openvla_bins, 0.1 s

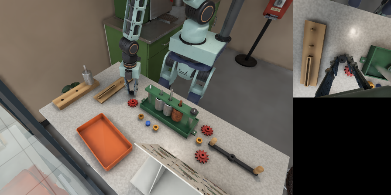R -85 -38 887, -3 67 75, 99 14 -9, 28. Base. Camera 671, 2 -67 -75

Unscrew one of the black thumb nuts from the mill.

128 130 130 127 129 128 34 128 128 128
